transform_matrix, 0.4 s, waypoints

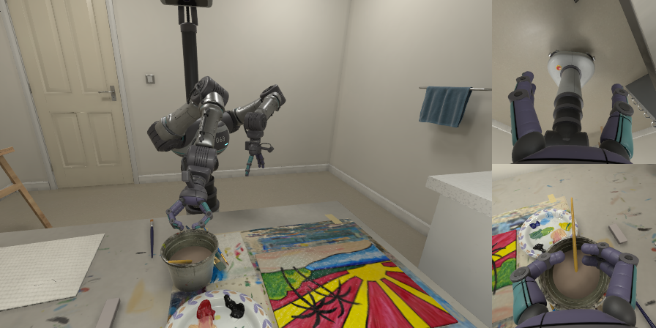R 387 -436 121, 42 -73 -55, -87 -50 1, 17, tips 0 -15 85, 8 13 85, -8 13 85. L 276 -4 89, 0 0 -100, 0 -100 0, 83, tips 0 50 96, 8 -49 97, -8 -49 97. Camera 693 -696 388, -52 79 -33, 83 55 1
right matrix: 0.277 -0.866 0.415 0.387 -0.472 -0.499 -0.727 -0.436 0.837 0.005 -0.547 0.121; gripper: 0.017; thumb: 0.000 -0.015 0.085; index: 0.008 0.013 0.085; middle: -0.008 0.013 0.085
left matrix: 1.000 0.000 -0.001 0.276 0.000 -1.000 0.001 -0.004 -0.001 -0.001 -1.000 0.089; gripper: 0.083; thumb: 0.000 0.050 0.096; index: 0.008 -0.049 0.097; middle: -0.008 -0.049 0.097

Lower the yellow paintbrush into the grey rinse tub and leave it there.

right matrix: 0.277 -0.867 0.415 0.372 -0.472 -0.498 -0.727 -0.410 0.837 0.005 -0.547 0.176; gripper: 0.037; thumb: 0.000 -0.025 0.085; index: 0.008 0.024 0.085; middle: -0.008 0.024 0.085
left matrix: 1.000 0.000 0.000 0.275 0.000 -1.000 0.001 -0.004 0.000 -0.001 -1.000 0.089
